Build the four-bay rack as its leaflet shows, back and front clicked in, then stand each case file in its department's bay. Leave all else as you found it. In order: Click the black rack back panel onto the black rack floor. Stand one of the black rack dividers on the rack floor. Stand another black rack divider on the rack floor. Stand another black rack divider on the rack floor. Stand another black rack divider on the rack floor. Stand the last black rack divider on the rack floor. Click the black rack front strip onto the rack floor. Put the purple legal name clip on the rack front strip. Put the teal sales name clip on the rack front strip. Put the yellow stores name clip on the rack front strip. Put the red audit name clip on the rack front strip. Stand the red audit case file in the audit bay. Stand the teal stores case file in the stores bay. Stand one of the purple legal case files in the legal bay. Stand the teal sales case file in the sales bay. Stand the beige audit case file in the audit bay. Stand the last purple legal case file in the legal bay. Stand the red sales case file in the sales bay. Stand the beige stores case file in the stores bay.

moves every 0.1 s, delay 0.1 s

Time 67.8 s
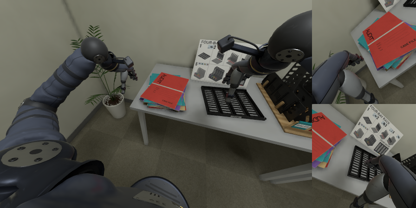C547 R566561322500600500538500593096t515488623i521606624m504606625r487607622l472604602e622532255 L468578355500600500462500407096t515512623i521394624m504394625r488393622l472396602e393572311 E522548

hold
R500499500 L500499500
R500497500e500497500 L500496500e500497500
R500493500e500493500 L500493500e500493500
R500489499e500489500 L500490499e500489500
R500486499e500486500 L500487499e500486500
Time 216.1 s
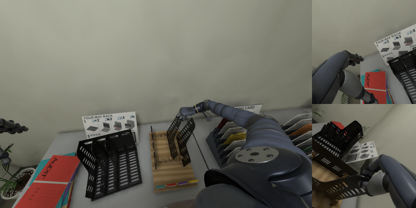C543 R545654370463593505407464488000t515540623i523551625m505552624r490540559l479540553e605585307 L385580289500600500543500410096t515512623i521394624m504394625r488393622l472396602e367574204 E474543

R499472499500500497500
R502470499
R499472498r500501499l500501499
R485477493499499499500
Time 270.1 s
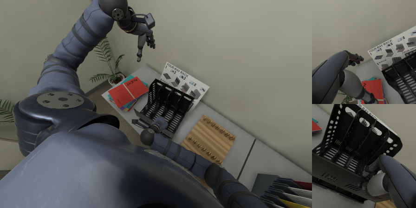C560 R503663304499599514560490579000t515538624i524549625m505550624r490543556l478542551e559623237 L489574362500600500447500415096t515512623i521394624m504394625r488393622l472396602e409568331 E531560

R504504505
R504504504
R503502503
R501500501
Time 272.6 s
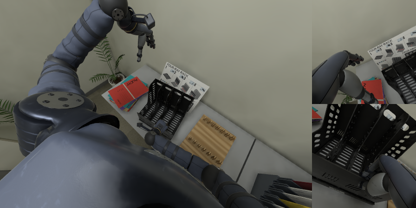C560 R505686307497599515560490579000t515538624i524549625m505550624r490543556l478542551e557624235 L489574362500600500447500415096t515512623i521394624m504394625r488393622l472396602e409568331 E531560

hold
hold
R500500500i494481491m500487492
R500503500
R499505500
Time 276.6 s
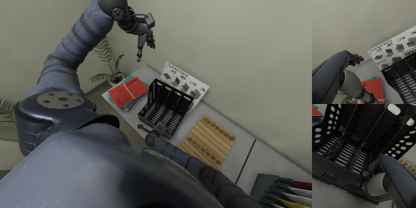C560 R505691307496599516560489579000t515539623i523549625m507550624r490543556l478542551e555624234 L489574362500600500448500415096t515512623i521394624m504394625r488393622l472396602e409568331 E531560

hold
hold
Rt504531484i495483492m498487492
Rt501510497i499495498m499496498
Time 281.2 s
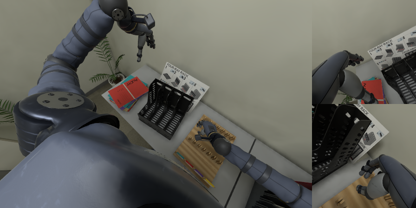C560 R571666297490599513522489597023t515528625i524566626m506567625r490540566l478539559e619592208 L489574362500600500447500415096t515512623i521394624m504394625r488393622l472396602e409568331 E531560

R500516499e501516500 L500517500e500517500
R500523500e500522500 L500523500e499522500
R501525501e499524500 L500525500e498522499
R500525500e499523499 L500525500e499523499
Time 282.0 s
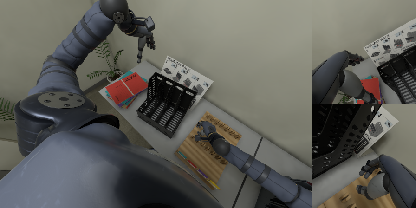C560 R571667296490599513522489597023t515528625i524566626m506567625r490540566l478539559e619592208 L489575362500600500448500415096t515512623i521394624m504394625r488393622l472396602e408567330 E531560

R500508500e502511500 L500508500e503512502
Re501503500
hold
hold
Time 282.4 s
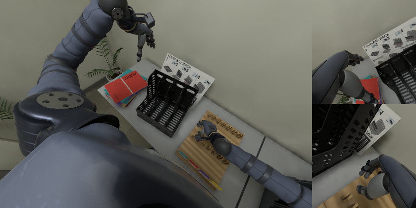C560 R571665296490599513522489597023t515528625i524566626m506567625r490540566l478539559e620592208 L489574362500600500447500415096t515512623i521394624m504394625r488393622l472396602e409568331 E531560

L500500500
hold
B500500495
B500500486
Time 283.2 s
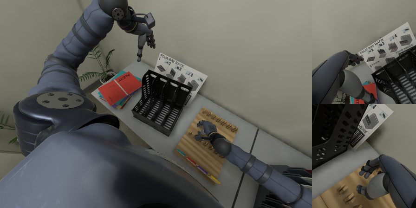C560 R571665296490599513522489597023t515528625i524566626m506567625r490540566l478539559e620592211 L490574362500600500447500415096t515512623i521394624m504394625r488393622l472396602e407568330 E531560

R501500499 B500500437
B500500431
L501500499 B500500427
B500500424
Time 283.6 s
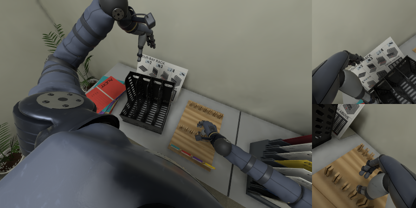C560 R571665296490599513522489597023t515528625i524566626m506567625r490540566l478539559e620592212 L490574362500600500447500415096t515512623i521394624m504394625r488393622l472396602e406568329 E531560

B500500422
B500500423
B500500426
B500500430
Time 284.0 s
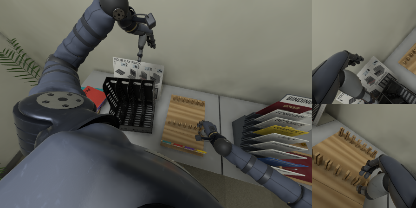C560 R571665296490599513522489597023t515528625i524566626m506567625r490540566l478539559e620592212 L490574362500600500447500415096t515512623i521394624m504394625r488393622l472396602e406568329 E531560

B500500436
B500500443
B500500452
L499500500 B500500462
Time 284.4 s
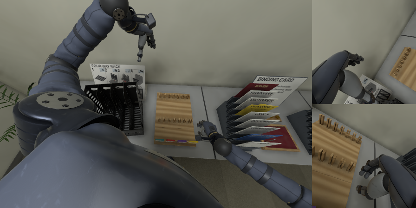C560 R571665296490599513522489597023t515528625i524566626m506567625r490540566l478539559e620592210 L490574362500600500447500415096t515512623i521394624m504394625r488393622l472396602e407568330 E531560

L498500500 B500500473
R499500501 B500500484
L498500500 B499500494
B492500499
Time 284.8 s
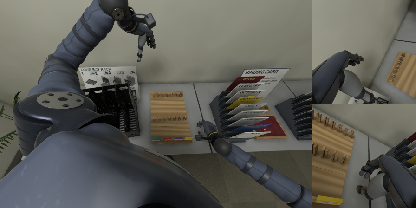C560 R571665296490599513522489597023t515528625i524566626m506567625r490540566l478539559e620592209 L490574362500600500447500415096t515512623i521394624m504394625r488393622l472396602e409568331 E531560

B482500501
B470500501
L497497495 B460500500
B451500500
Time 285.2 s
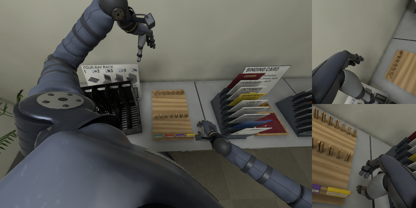C560 R571666296490599513522490597023t515528625i524566626m506567625r490540566l478539559e620592209 L489574362500600500447499415096t515512623i521394624m504394625r488393622l472396602e409568332 E531560

B444500500
R499499500 B439500500
B436500500
B435500500
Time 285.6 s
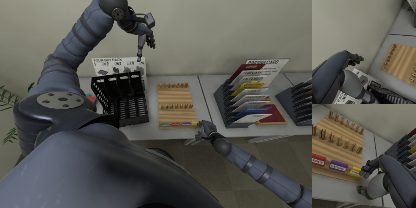C560 R571665296490599513522489597023t515528625i524566626m506567625r490540566l478539559e621592211 L489574362500600500447500415096t515512623i521394624m504394625r488393622l472396602e411568334 E531560

B436500500
B440500500
B446500500
R501501501 B453500500
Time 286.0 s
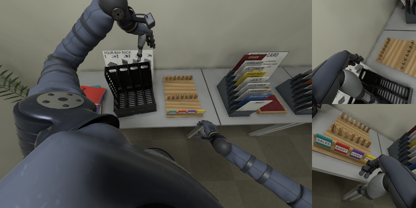C560 R571665297490599513522489597023t515528625i524566626m506567625r490540566l478539559e622592212 L490573362500600500447500415096t515512623i521394624m504394625r488393622l472396602e411568335 E531560

B462500500
B472500500
B483500500
B494500501
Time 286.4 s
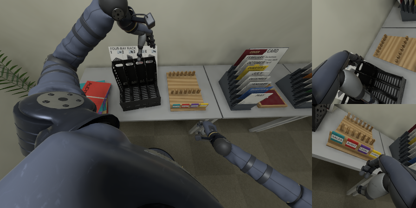C560 R571665297490599513522489597023t515528625i524566626m506567625r490540566l478539559e621592210 L490573362500600500447500415096t515512623i521394624m504394625r488393622l472396602e410568333 E531560

B500500508
B501500519
B501500532
L496499498 B500500543
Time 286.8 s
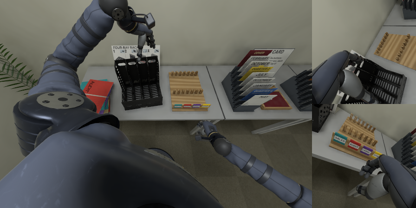C560 R570665296490599513522489597023t515528625i524566626m506567625r490540566l478539559e619592206 L489574362500600500448500415096t515512623i521394624m504394625r488393622l472396602e409568332 E531560

R497499500500499500500 B500500553
B500500561
B500500567
B500500572
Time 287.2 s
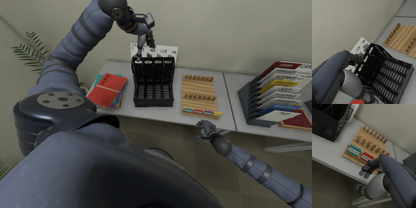C560 R571665297490599513521489597023t515528625i524566626m506567625r490540566l478539559e620592206 L489574362500600500448500415096t515512623i521394624m504394625r488393622l472396602e412568333 E531560

L499500500 B500500575
B500500577
B500500576
B500500574
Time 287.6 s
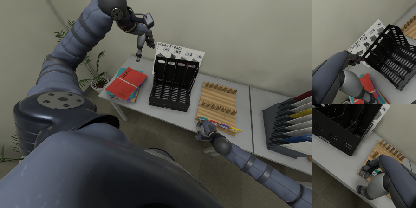C560 R571665297490599513521490597023t515528625i524566626m506567625r490540566l478539559e619592205 L489574362500600500448500415096t515512623i521394624m504394625r488393622l472396602e412568333 E531560

B500500569
B500500563
B500500554
L501499499 B500500545
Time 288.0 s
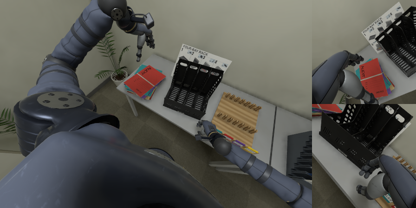C560 R571665297490599513521490597023t515528625i524566626m506567625r490540566l478539559e619592206 L489574362500600500448500415096t515512623i521394624m504394625r488393622l472396602e410568332 E531560

B500500534
R501500499 B500500523
L502500500 B500500511
hold
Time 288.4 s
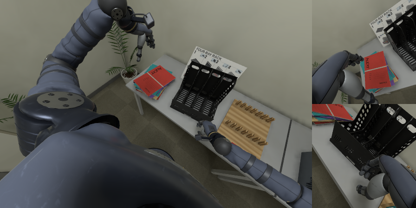C560 R571665297490599513521490597023t515528625i524566626m506567625r490540566l478539559e620592208 L489574362500600500447500415096t515512623i521394624m504394625r488393622l472396602e409568331 E531560

R501500499 L502500499
hold
hold
hold
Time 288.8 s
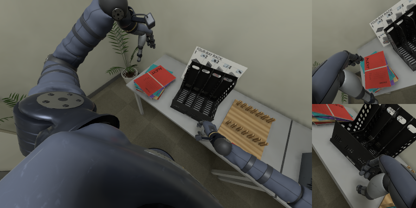C560 R571665296490599513521489597023t515528625i524566626m506567625r490540566l478539559e620592208 L490574362500600500447500415096t515512623i521394624m504394625r488393622l472396602e409568331 E531560

R511500495499502499500
R524500488498505498500
R535499482497507497500
R543499478497509496500
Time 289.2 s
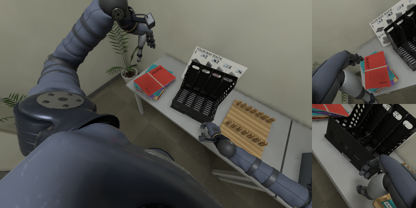C560 R578665293492599511526491596023t515528625i524566626m506567625r490540566l478539559e621590205 L490574362500600500447500415096t515512623i521394624m504394625r488393622l472396602e409568331 E531560

R549499476496510495500e510478479
R551499475496510495500
R551499477496510495500
R549500477495510495500
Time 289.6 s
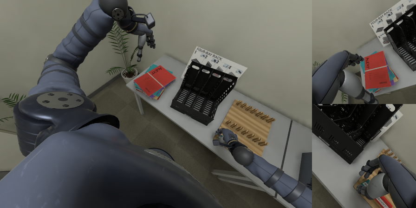C560 R600665282501600506540494592023t515528625i524566626m506567625r490540566l478539559e625581195 L490574362500600500447500415096t515512623i521394624m504394625r488393622l472396602e409568331 E531560

R549499477495510496500
R550499476495510496500
R552499476495510496500
R552499476495510496500e503483490
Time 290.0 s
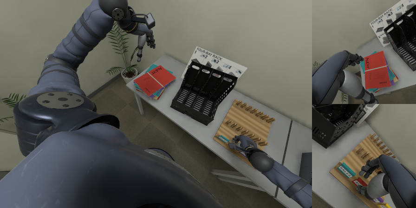C560 R622664271507600498553498585023t515528625i524566626m506567625r490540566l478539559e626574187 L490574362500600500447500415096t515512623i521394624m504394625r488393622l472396602e409568331 E531560

R548500477495510496500
R541502480496508497500
R527509487497505498500
R514515493498503498500
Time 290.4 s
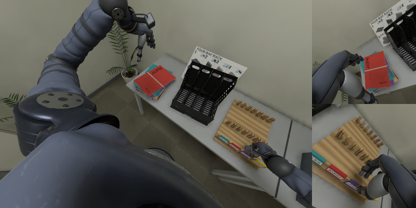C560 R642665262511599490563500577023t515528625i524566626m506567625r490540566l478539559e627568183 L490574362500600500447500415096t515512623i521394624m504394625r488393622l472396602e409568331 E531560

R505512497
hold
hold
hold
hold
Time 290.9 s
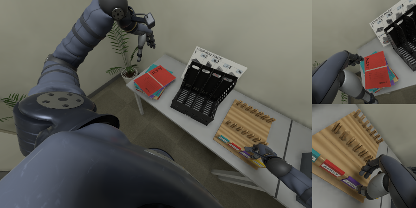C560 R644669260512599489565500576023t515528625i524566626m506567625r490540566l478539559e627570184 L490574362500600500447500415096t515512623i521394624m504394625r488393622l472396602e409568331 E531560

hold
R499499501
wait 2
R500500500
hold
R500501500
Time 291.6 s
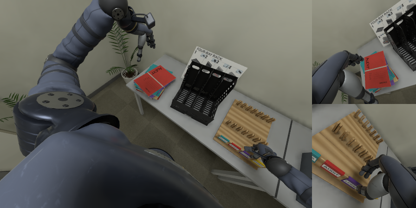C560 R644669261512599489565500576023t515528625i524566626m506567625r490540566l478539559e627570184 L490574362500600500447500415096t515512623i521394624m504394625r488393622l472396602e409568331 E531560

R501505499
R501511499500500501500
R500514499
R499515499
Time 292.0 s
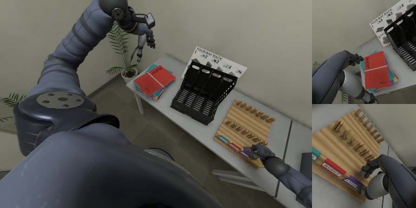C560 R644672260511599489565501576023t515528625i524566626m506567625r490540566l478539559e626571185 L490574362500600500447500415096t515512623i521394624m504394625r488393622l472396602e409568331 E531560

R500515500
R500514500
R500509500
hold
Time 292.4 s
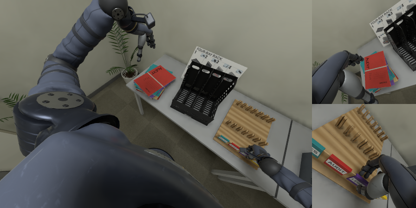C560 R644678260511599489565501576023t515528625i524566626m506567625r490540566l478539559e626575187 L490574362500600500447500415096t515512623i521394624m504394625r488393622l472396602e409568331 E531560

hold
R499500500t500506500i500495500m500496500
Rt500507500i500494500
Rt500507500i500494500m500495500
Rt500506499i500494499m500495500
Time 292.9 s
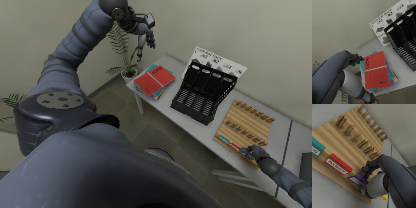C560 R644679260511599489565501576016t515532625i524563626m506564625r490540566l478539559e625576188 L490574362500600500447500415096t515512623i521394624m504394625r488393622l472396602e409568331 E531560

Rt500506499i500494499m500495500
Rt500501500i500495500m500495500
Ri500496500m500495500
Ri500501500m501495500
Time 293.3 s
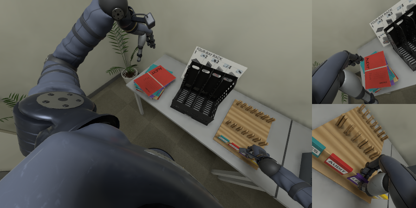C560 R644679260511599489565501576006t515536625i524557625m506558625r490540566l478539559e625576188 L490574362500600500447500415096t515512623i521394624m504394625r488393622l472396602e409568331 E531560

Rm500495500
Rt501505498i499498499m500499499
Rt501511497i499494499m500498498r500500499l501500499
Rt502516495i498491498m500495497r500500497l501500497
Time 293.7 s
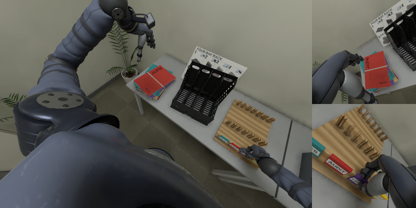C560 R644678260511599489565501576006t515535625i524557625m506555626r490540566l478539559e625576187 L490574362500600500447500415096t515512623i521394624m504394625r488393622l472396602e409568331 E531560

Rt502516495m499493497
Rr500500497
Rr500500497l501500498
Rl501500498
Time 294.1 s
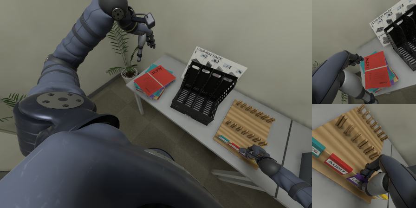C560 R644678260511599489565501576003t515537625i523555626m506555625r490540563l479539556e626576187 L490574362500600500447500415096t515512623i521394624m504394625r488393622l472396602e409568331 E531560

Rr500500497l500500498
Rr500500497l500500498
hold
R500498500t501516495r500501497l500501498
R500488500
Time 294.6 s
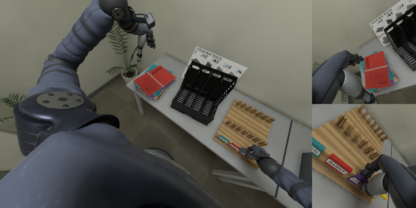C560 R644678260511599489565501576003t515537625i523555626m505555625r490540559l479539553e625576187 L490574362500600500447500415096t515512623i521394624m504394625r488393622l472396602e409568331 E531560

R500478500
R500472500
R496471503t502515495i499492497r500501499l500501499
R486473510500500499500
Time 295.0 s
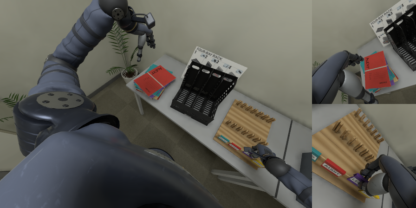C560 R643669260512599489565501576003t514537625i523555626m505555625r490541557l479540552e626571184 L490574362500600500447500415096t515512623i521394624m504394625r488393622l472396602e409568331 E531560

R476476517e503496506
R470481523500500499500r499502499e503502514
R467487527500499499500
R463493530501498500500
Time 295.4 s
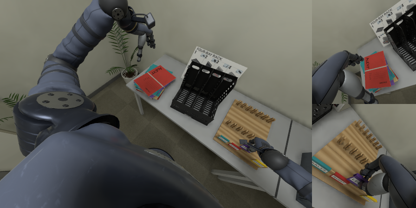C560 R633659269513599489565500576003t514537625i524555626m505555625r490542556l478541551e627569186 L490574362500600500447500415096t515512623i521394624m504394625r488393622l472396602e409568331 E531560

R460495533
R458495535501498500500
R458495535501498500500e495521537
R458496535501498501500e494518539
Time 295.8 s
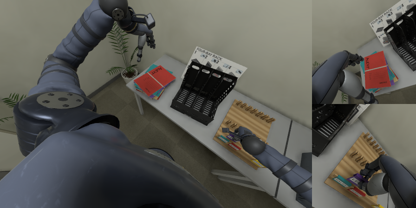C560 R615657283513599491562498578003t514537625i524555626m505555625r490543556l478541551e626578198 L490574362500600500447500415096t515512623i521394624m504394625r488393622l472396602e409568331 E531560

R459496533501498501500
R467496527501498500500
R476497520501498500500
R487499510
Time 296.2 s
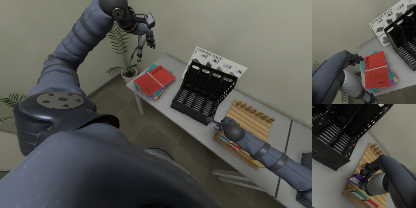C560 R599655297513599493560498580003t514537625i524555626m505555625r490543556l478541551e623585214 L490574362500600500448500415096t515512623i521394624m504394625r488393622l472396602e409568331 E531560

hold
R500500500
R500500500
B500500502
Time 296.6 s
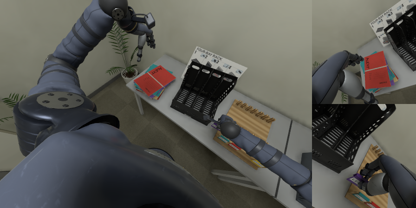C560 R597655299513599494560497580003t514537625i524555626m505555625r490543556l478541551e622587217 L490574362500600500447500415096t515512623i521394624m504394625r488393622l472396602e409568331 E531560

B500500512
B500500529
L498500500 B500500545
R498499501 B500500552
